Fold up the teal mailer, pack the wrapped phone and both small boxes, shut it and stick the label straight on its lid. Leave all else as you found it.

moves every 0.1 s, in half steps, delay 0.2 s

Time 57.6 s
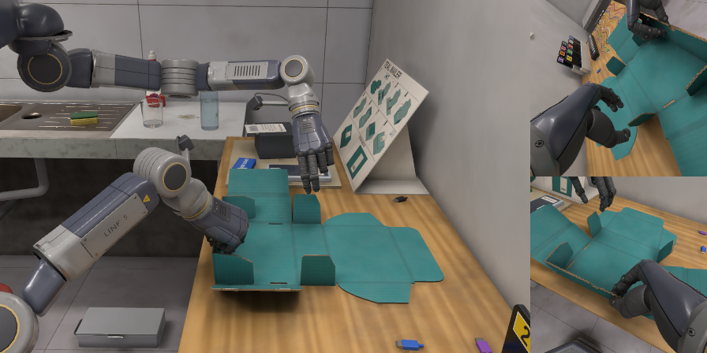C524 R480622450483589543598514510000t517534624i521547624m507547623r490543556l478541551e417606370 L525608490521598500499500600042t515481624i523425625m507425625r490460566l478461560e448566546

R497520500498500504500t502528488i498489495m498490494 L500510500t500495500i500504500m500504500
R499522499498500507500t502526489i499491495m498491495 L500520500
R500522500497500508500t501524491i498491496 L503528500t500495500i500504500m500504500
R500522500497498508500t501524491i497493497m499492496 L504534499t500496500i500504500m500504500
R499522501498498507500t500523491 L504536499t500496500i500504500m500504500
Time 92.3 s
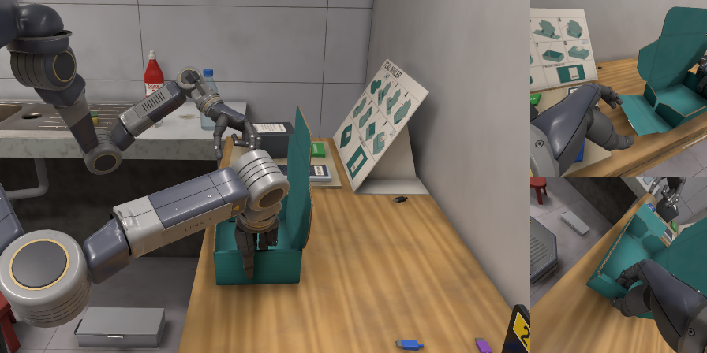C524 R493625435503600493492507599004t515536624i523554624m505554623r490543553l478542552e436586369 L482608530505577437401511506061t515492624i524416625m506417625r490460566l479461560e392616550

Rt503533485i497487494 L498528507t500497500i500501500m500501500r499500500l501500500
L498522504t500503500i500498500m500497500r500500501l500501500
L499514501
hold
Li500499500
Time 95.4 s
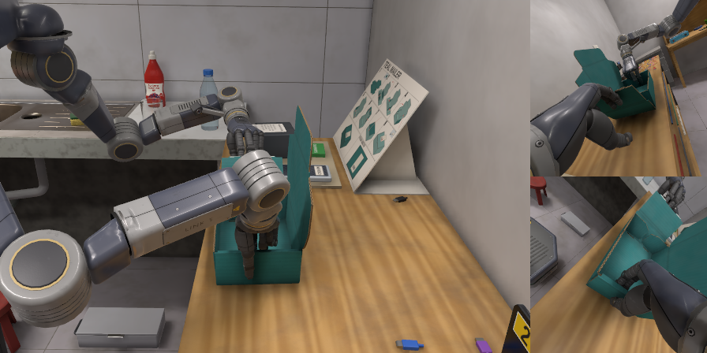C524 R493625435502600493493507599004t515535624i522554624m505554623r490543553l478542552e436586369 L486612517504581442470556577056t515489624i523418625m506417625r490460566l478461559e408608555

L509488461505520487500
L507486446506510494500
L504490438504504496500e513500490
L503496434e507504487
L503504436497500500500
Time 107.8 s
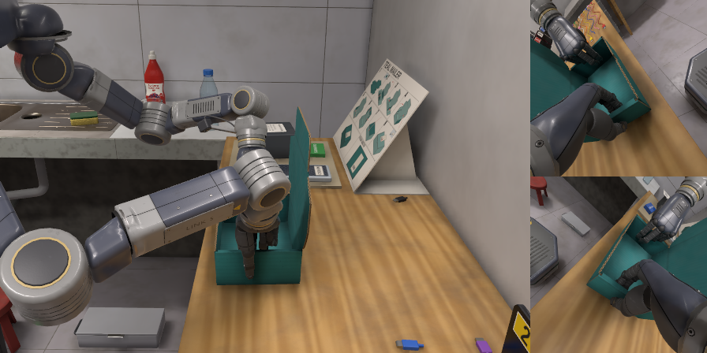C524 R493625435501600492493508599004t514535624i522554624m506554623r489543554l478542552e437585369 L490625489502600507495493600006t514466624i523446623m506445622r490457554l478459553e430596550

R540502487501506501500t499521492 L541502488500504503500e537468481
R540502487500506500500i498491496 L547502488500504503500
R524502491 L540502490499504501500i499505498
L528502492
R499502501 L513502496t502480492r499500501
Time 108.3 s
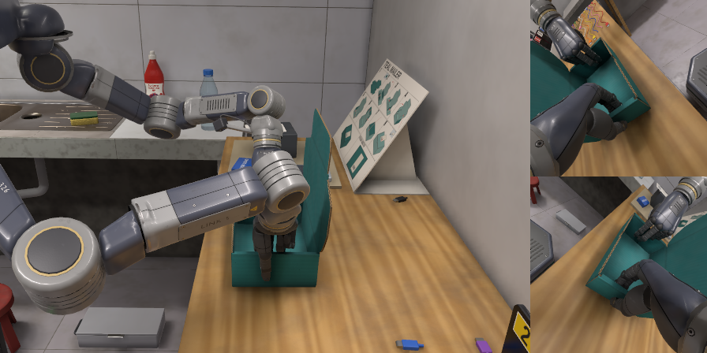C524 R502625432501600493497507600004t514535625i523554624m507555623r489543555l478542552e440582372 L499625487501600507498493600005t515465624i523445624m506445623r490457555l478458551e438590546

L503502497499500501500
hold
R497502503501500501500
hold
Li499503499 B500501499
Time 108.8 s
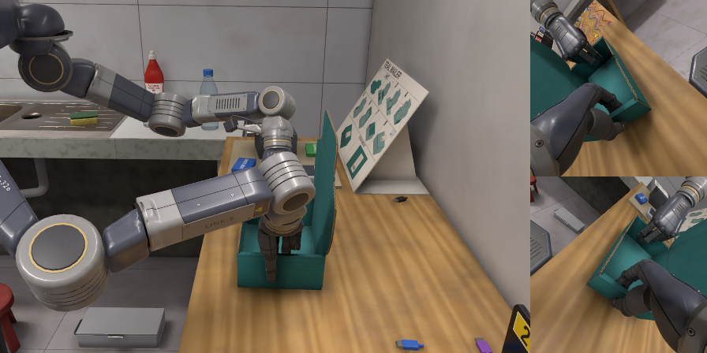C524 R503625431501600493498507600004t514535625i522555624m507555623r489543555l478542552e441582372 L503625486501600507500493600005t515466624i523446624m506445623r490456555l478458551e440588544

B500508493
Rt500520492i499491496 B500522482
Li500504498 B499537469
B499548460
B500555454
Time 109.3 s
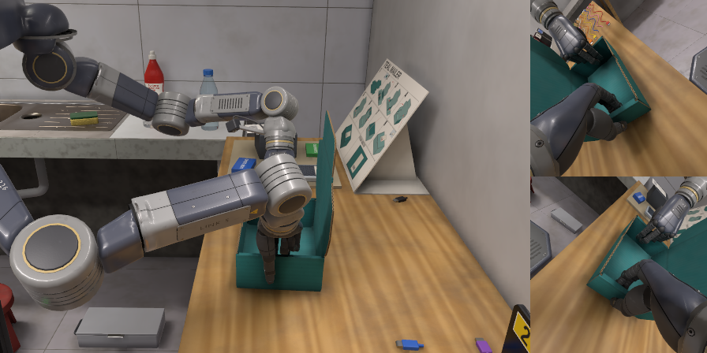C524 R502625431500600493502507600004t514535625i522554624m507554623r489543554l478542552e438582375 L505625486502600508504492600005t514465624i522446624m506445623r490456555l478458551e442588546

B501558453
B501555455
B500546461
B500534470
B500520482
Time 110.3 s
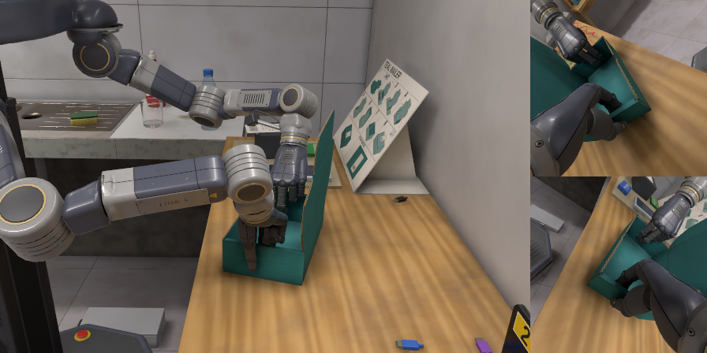C524 R495625440499600493523507597004t514535624i522554624m507554623r489543554l478542551e420582398 L510625492503600507525493597005t514466624i523446623m506445623r489456555l478458551e463588564

Rt501521493 Lm500503499
hold
hold
R499500501500500500500t501513496i499495498m500498499 L499500501500500500500t501487496i500502499m500501499
R499502501t500502499i500499500m500499500 L499502501t500498500i500501500m500500499
Rt500499500i500501500m500501500r500501500 Lt500501500i500499500m500499500
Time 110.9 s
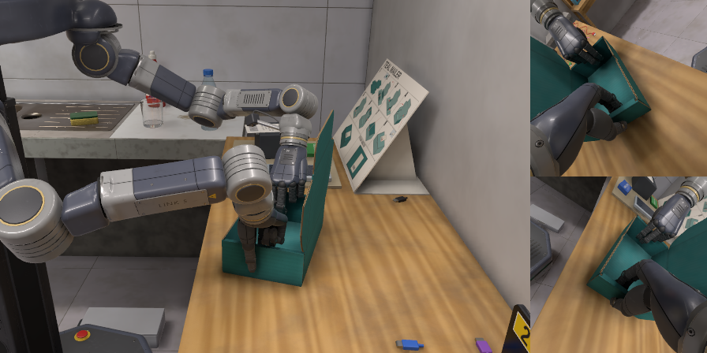C524 R495625440499600493523507597004t514535625i522554624m507554623r489543555l478542551e420582398 L509625492503600507525493597005t514466624i522446623m506445623r489456555l478458551e463588564

R499500501t500498500i500502500m500503500r500501500 L499500501t500502500i500497500m500497500
R497496500t500497500i500504500m500504500r500500499 L499496501t500503499i500496500m500496500
Rt500494499i500507500m500507500r500499501l500499501 L499496501t500507500i500493501m500493501r500501502l500501501
R499494501t500490499i501512500m500511501r500497503 L499494501t501514500i501484502m500484502
R499490501t500493500i501510501m500510502r500498505l501499503 L497490500t501520500i500479502m500477502r500502506l501501503
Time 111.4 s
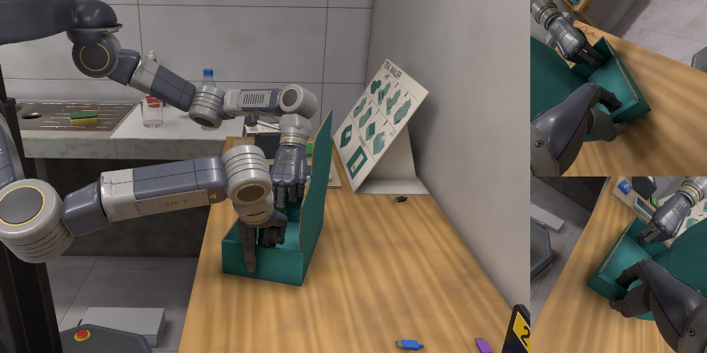C524 R495625440499600493523507597010t515532625i522557624m507557623r490544555l478542551e420582398 L510625492504600507525493597011t514468625i523443624m506442623r489456555l478458551e463588564

R499480501r500498508l501498506 L497480500t501524500i500474501m500477502r500501504l501502506
R497468500m500503501 L499468501t501523500i500470500m500474501r500502506
R494454497503504500500i500501500r500500503l500500503 L498452507496500501500t501521499i500477499m500474500r500501505l500500503
R490444490507508499500r500500502l501500502 L498440516494498503500t500516499r501502503l501500502
R485434481509514497500r500500502 L501434533493496504500t500510498i500493498r500500502
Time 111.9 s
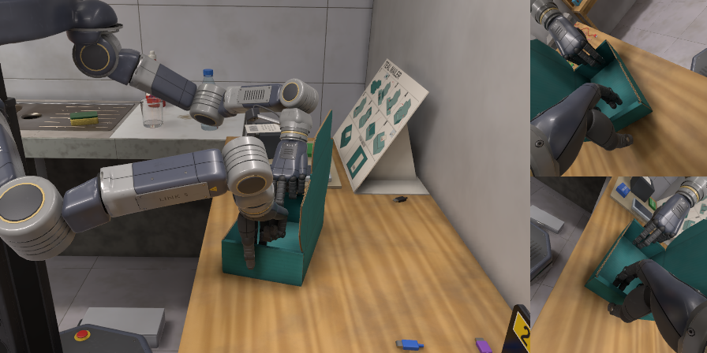C524 R495622440499600493523507597030t514523625i523569625m507569625r490540561l478540556e420581398 L509622492503600507525493597061t515492625i523416626m506416626r490458561l478460556e464586564

R481432474509520497500e475484471 L504434551494494503500r500500501
R478450466506526497500r500500502 L508458572499494501500l500500501
R476472460503528500500 L511484587501494499500r500500501e488492548
R476484457501530501500 L515500594504492499500e483496549
R477490458500530500500 L518504594504492499500e482498542
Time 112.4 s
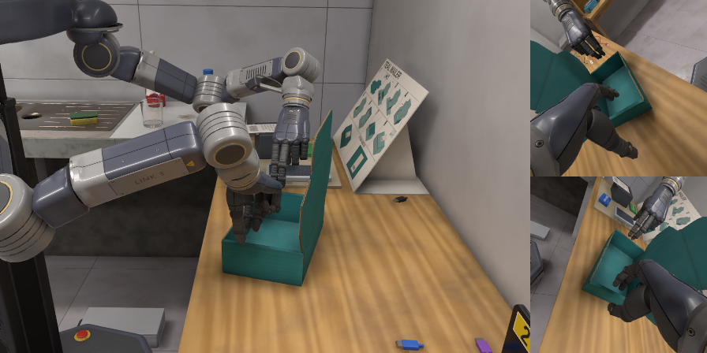C524 R492605434501600500538500592031t514523625i523569625m507569625r490540565l479539559e414578391 L511606503501600502521498598096t515512623i523394624m507394625r490460565l479461559e464582571

R474492458500530500500 L519510592500490500500e481502538
R476494460500530500500 L522514592499488501500e481502535
R481494466500524500500 L523514591499488501500e482498531
R485494476500516500500 L525518590497488500500
R492496488500508500500 L523530585496488501500
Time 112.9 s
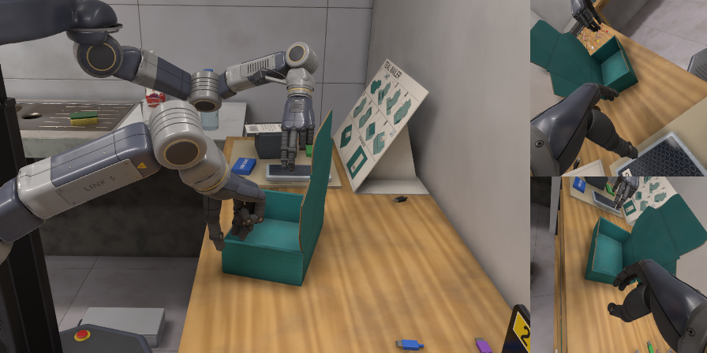C524 R485602422500600500563500578031t514523625i523569625m507569625r490540566l479539559e402581385 L516607529501600503512497599096t516512623i523394624m507394625r490460566l478461560e458582583

L519542575497488503500
L514544553500492500500
L506540530500496500500
L501524513500498500500
hold
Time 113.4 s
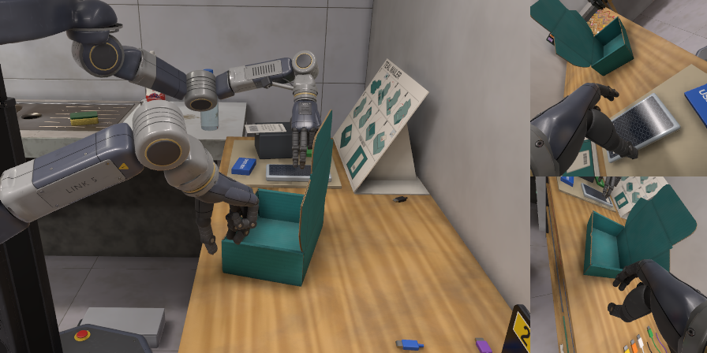C524 R484602419500600500568500573031t514523625i523569625m507569625r490540566l479539559e399581384 L522616550500600500502500600096t516512623i523394624m507394625r490460566l478461560e454584588

hold
hold
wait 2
R499500499 L496496498
hold
R497500500
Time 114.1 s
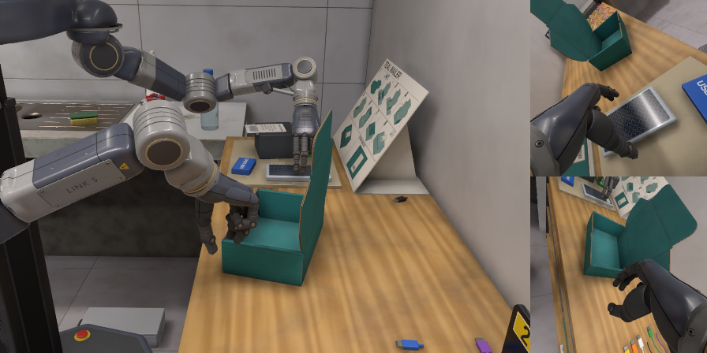C524 R484602419500600500568500573031t514523625i523569625m507569625r490540566l479539559e399581384 L523620551500600500501500600096t516512623i523394624m507394625r490460566l478461560e453585588

hold
hold
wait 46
L500512500t499489501i500509501m500505500
L501528499
L501534499t500491501i500508501m500505500
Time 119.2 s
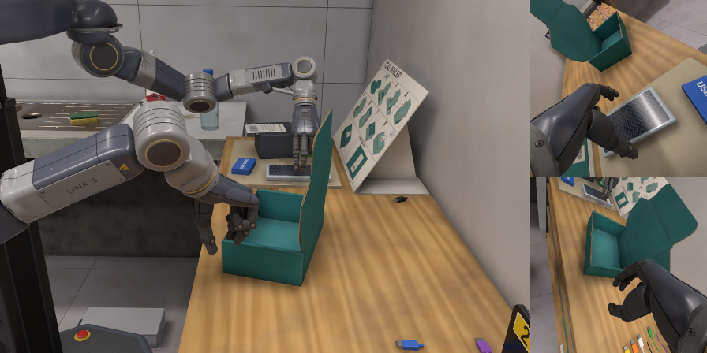C524 R484602419500600500568500573031t514523625i523569625m507569625r490540566l479539559e399581384 L522620551500600500501500600096t516512623i523394624m507394625r490460566l478461560e453585588

L501532499500500497500t500493500i500506500m500505500
L500520500t500493500i500506500m500505500
Lt500497500i500501500m500505500
Lt500498501m500505500
Lt500491501i500507501m500503500r500500499
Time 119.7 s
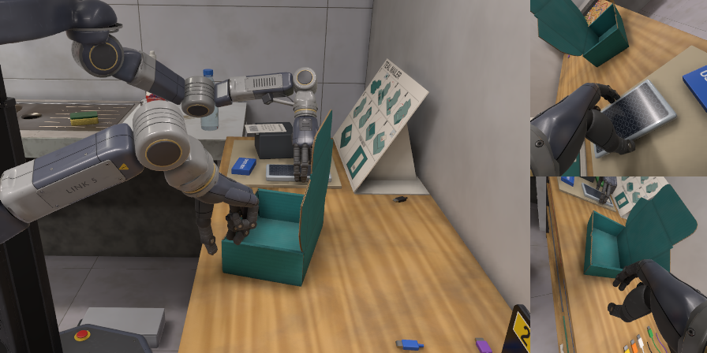C524 R484602419500600500568500573031t514523625i523569625m507569625r490540566l479539559e399581384 L523627551501600500501500600084t515502624i523403625m506402625r490460566l478461560e453587587

Lt500483501i500511501m500505500r500500497l501500498
R497498500 Lt501476500i500512501m500508500
Lr500500497l501500497
L497498500r500500497
L497488500l501500498
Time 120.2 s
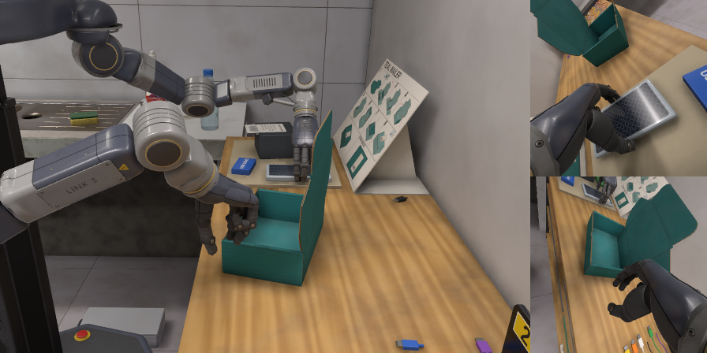C524 R484602419500600500568500573031t514523625i523569625m507569625r490540566l479539559e399581384 L523627551501600500501500600083t515501624i524404625m507403625r490460564l479461558e453587587

L497474500i499512501r500500497l501500498e506486506
L499454499e510476507
L497446500r500499497l500500498e514474506
L497462500
L497484500r500499497l500500498
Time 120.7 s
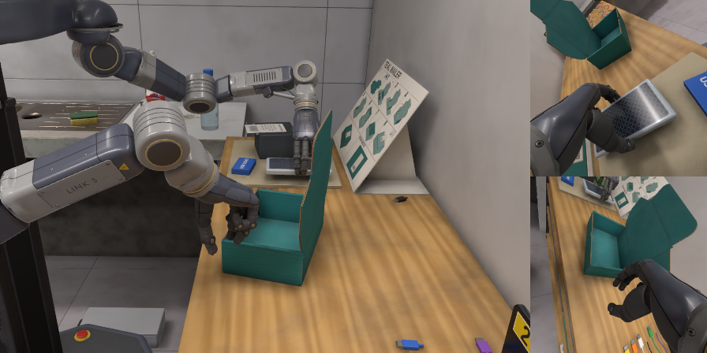C524 R484602419500600500568500573031t514523625i523569625m507569625r490540566l479539559e399581384 L523622551500600500501500600083t515501624i524404625m507403625r490460560l479460555e453585588

hold
hold
Lr499499499l500499499
hold
L495490486500496500500
L487478460500488500500r500498499l500499499
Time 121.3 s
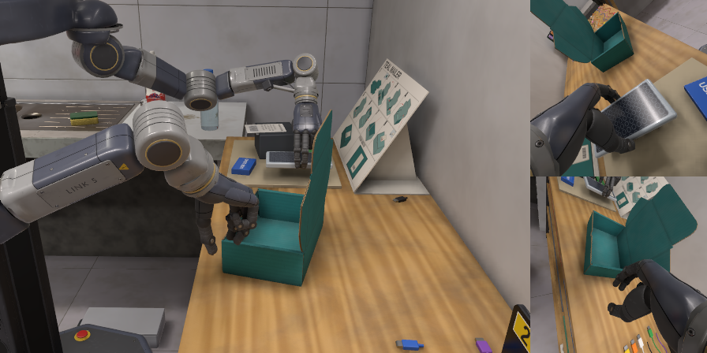C524 R484602419500600500568500573031t514523625i523569625m507569625r490540566l479539559e399581384 L523617551501600500501500600083t515501624i524403625m507403625r490459557l479460552e454583589

L480472442500478500500
L479472437500468500500
L479474440500464500500
L480478444500466500500
L482482446499466501500e492514497
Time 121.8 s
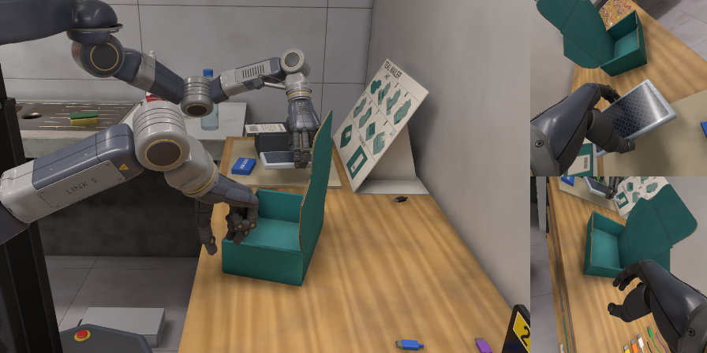C524 R484602419500600500568500573031t514523625i523569625m507569625r490540566l479539559e399581384 L520612539500600501482500598083t515501624i524403625m507403625r490457556l478459551e451588588

L483482447497464500500e494510497
L483484447499464499500
L482484443500466500500
L482486437499466501500
L482490432500464500500
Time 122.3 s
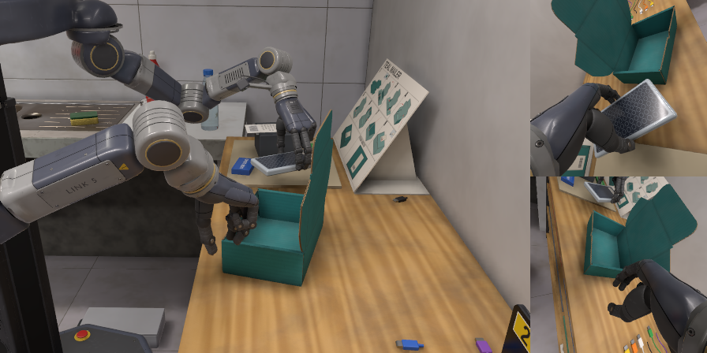C524 R484602419500600500568500573031t514523625i523569625m507569625r490540566l479539559e399581384 L515608524501600500451500587083t515501624i524403625m507403625r490457556l478459551e449592587

L483494422500464500500
L482496412499464499500
L482498406499466499500e534492446
L483498403500466500500e540484437
L483498403499464501500e539482425
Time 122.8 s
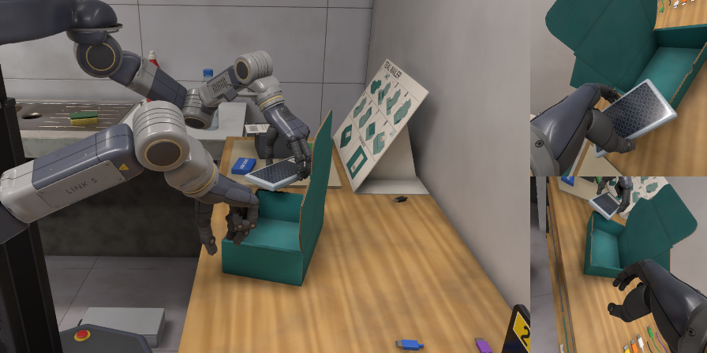C524 R484602419500600500568500573031t514523625i523569625m507569625r490540566l479539559e399581384 L511606502501600500425500566083t515501624i524403625m507403625r490457556l478459551e454593578

L481500402497464500500e535482415
L483506403499466499500e529482409
L484514405500466500500e521484406
L488536420500472500500e508496421
L494566448499482499500e491516453
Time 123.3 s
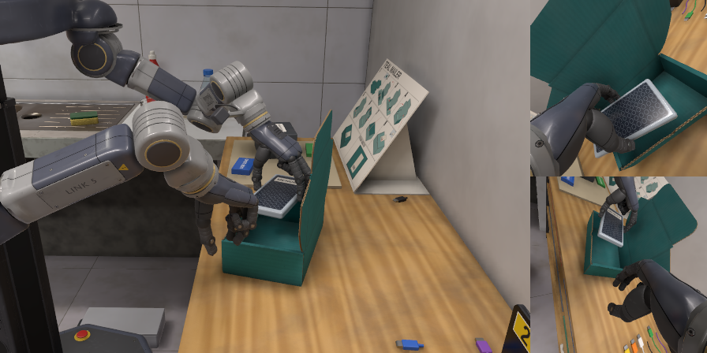C524 R484602419500600500568500573031t514523625i523569625m507569625r490540566l479539559e399581384 L507608475500600500408500538083t515501624i524403625m507403625r490457556l478459551e463589558

L498578474
L500566492
L501546499
L499530501
L499518501500498500500
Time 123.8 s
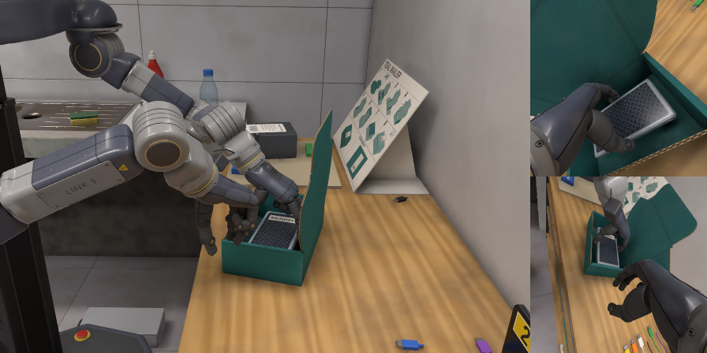C524 R484602419500600500568500573031t514523625i523569625m507569625r490540566l479539559e399581384 L506625464500600500404500528083t515501624i524403625m507403625r490457556l478459551e461593546

L499510501
L499506501
hold
hold
hold
Lt501490501i499506501m500505500
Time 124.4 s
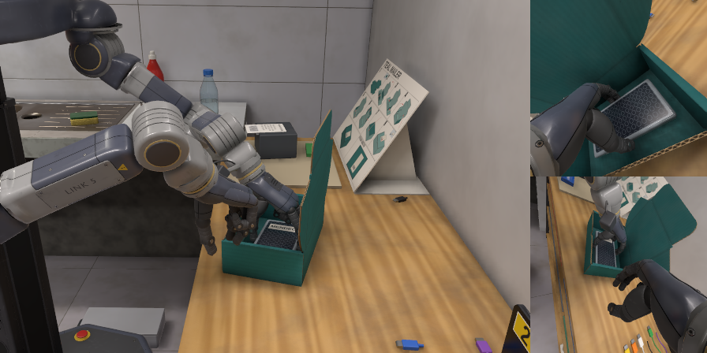C524 R483602419500600500568500573031t514523625i523569625m507569625r490540566l479539559e399581384 L506629464500600500404500527083t515501624i524403625m507403625r490457556l478459551e460595546

L497498503t500499500i500500501m500500501
Lt500502500i500498500m500498500
L498492504t500503500i500498500m500497500
L498466504t500504500i500497500m500497500
L497438506t500507500i500494500m500493500r500501502l500501501e520472498
L494416506t500507500i500498501m500495500r500503503l501503503e526460495
L496404510t500504500i500498500m500498500r500502506l501502505e526456495
L498402521r500501504
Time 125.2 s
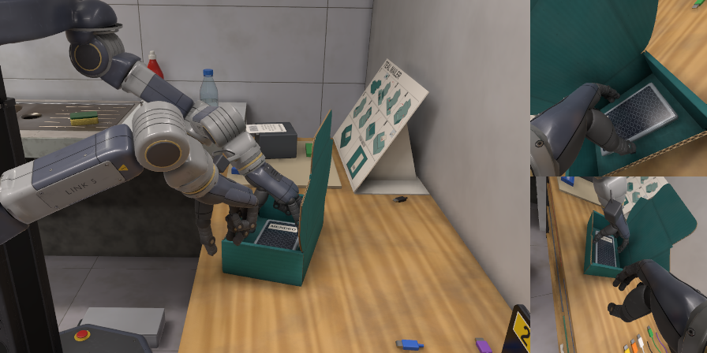C524 R484602419500600500568500573031t514523625i523569625m507569625r490540566l479539559e399581384 L506622465500600500404500527094t515507624i524397625m507398625r490457556l478459551e462592546

L502412540i500499500
L507440568i500501500r500500502l500499503
L511468589500498500500r500500502
L513488601r500500502e488512572
L515494602500498500500r500500502l500500501e483512575
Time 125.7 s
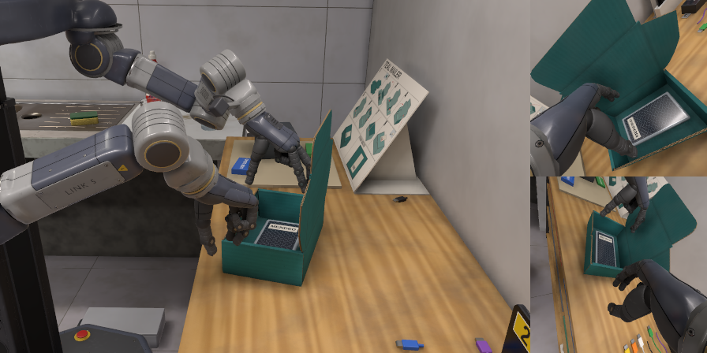C524 R484602418500600500568500573031t514523625i523569625m507569625r490540566l479539559e399581384 L507599473501600500404501527096t515510623i524396625m507395625r490459562l478461556e467584550

L515498602r500500502e477516572
L513498601501498501500r500500502l501500501e474516566
L512498599e470516562
L507498601500498500500l501501501e465516561
L493498600500498500500e459518561
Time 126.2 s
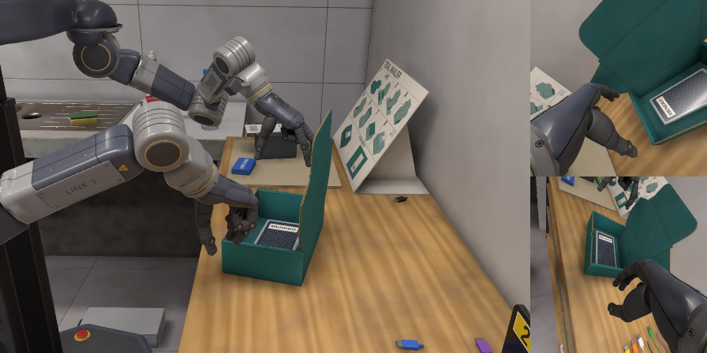C524 R484602419500600500568500573031t514523625i523569625m507569625r490540566l479539559e399581384 L511597501500600500403500525096t515510623i524397625m507395625r490459565l478460559e461588569

L478498598500498500500
L464500592500498500500
L451502588501496501500
L446500585
L444500586e433524539
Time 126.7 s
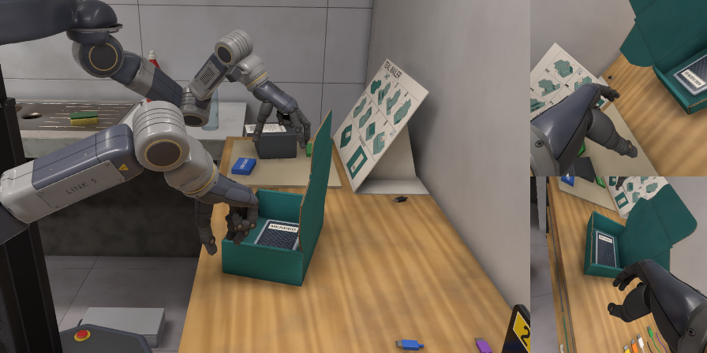C524 R484602419500600500568500573031t514523625i523569625m507569625r490540566l479539559e399581384 L508597528501600499403501523096t515510623i524397625m507395625r490459566l479461560e448595586

L444502586500498500500e427524536
L446506585
L450522578501498501500
L457542568501498501500
L472568543
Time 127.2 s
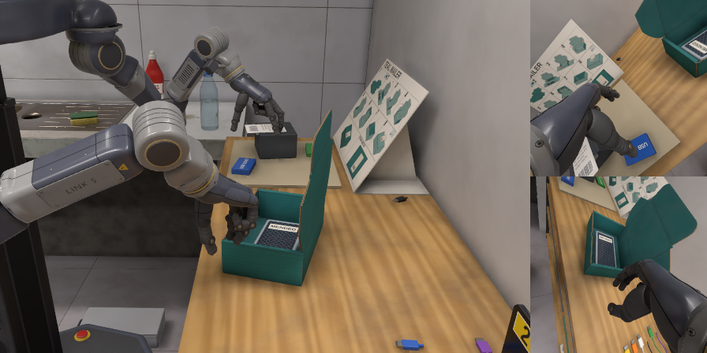C524 R484602419500600500568500573031t514523625i523569625m507569625r490540566l479539559e399581384 L493598551501600499402501521096t515510623i524397625m507395625r490459566l479461560e428603595

L485584519
L494576506t500499500e442544450
L499556501e461526462
L500530500e481512480
hold
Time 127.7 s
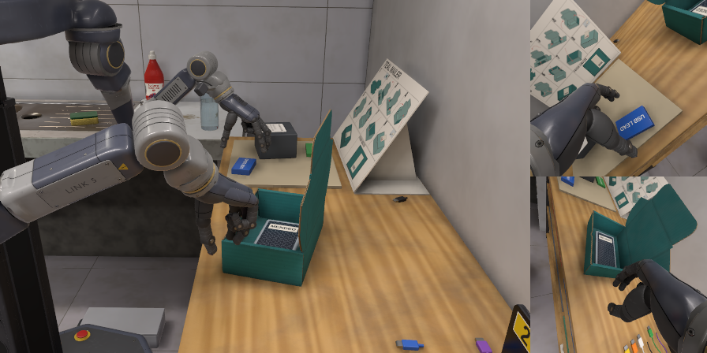C524 R484602419500600500568500573031t514523625i523569625m507569625r490540566l479539559e399581384 L486616561500600500402500520096t515510624i524397625m507395625r490459566l479461560e407616586

hold
hold
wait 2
L497500503
hold
hold
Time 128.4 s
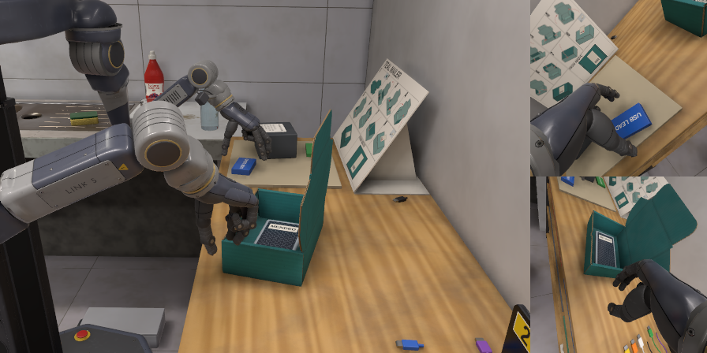C524 R484602419500600500568500573031t514523625i523569625m507569625r490540566l479539559e399581384 L487619561500600500402500520096t515509623i524397625m507395625r490459566l479461560e404618583

hold
Lt500492501i500507501m500505500
L499502501
L499504501t500493501i500506500m500505500
Lt500495500i500504500m500505500
L499502499t500496500i500504500m500505500
L497502500t500496500i500504500m500505500
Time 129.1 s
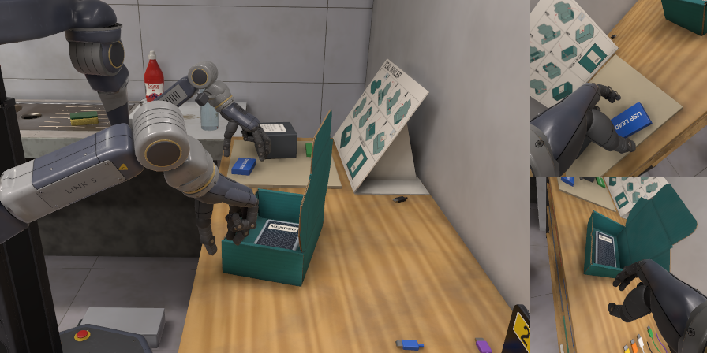C524 R484602419500600500568500573031t514523625i523569625m507569625r490540566l479539559e399581384 L487620562500600500402500520085t515502625i524404626m507400625r490459566l479461560e404618582

L497502500t500496500i500504500m500505500
L499504501t500496500i500504500m500505500
L499506501t500496500i500504500m500505500
L499510501t500496500i500504500m500505500
L497514500t500496500i500504500m500505500
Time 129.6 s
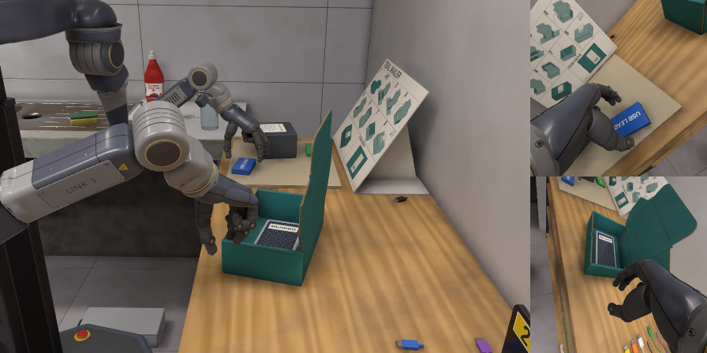C524 R484602419500600500568500573031t514523625i523569625m507569625r490540566l479539559e399581384 L486621561500600500402500520073t515497625i524409626m507407625r490459566l479461560e403619582

L497514500t500496500i500504500m500505500
L500514500t500496500i500504500m500505500
L500516500t500496500i500504500m500505500
L499514501t500496500i500504500m500505500
L497510500t500496500i500505500m500505500
